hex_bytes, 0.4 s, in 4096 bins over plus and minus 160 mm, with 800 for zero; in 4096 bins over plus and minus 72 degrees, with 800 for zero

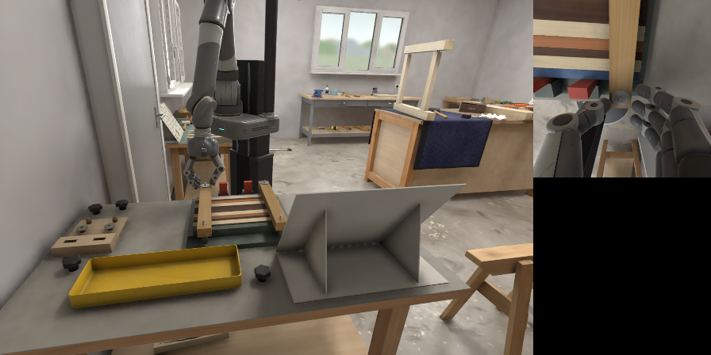R -227 412 977, -2 100 0, -98 -2 -18, 34, tips 0 -31 176, 30 30 178, 0 27 178, -30 26 178. Base. Camera 1353, 1 37 93, 100 -3 0

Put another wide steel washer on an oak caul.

8018017B4800800800C89800800800800800800800800800800800800800800800
